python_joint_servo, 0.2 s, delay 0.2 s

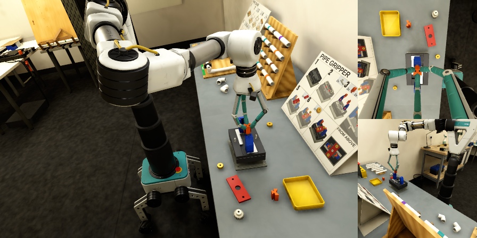R joints 61 78 -78 125 75 -81 -99, 429 -382 186, 0 -1 -100, -84 54 0, 11, tips 0 -13 199, 12 7 200, -7 5 199. Torso joints 468. Base. Camera 251 -1018 740, -7 80 -59, 98 -6 -19
arm.servo_j([1.064, 1.355, -1.363, 2.190, 1.303, -1.406, -1.723])
arm.gripper.move(0.011)
arm.move_thumb(0.000, -0.013, 0.199)
arm.move_index(0.012, 0.007, 0.200)
arm.move_middle(-0.007, 0.005, 0.199)
torso.move(0.468)
base.move(0.000, 0.000, 0.000)

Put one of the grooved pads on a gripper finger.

arm.servo_j([1.053, 1.333, -1.376, 2.193, 1.256, -1.427, -1.674])
arm.gripper.move(0.000)
arm.move_thumb(0.000, -0.005, 0.197)
arm.move_index(0.001, -0.001, 0.196)
arm.move_middle(0.002, 0.000, 0.196)
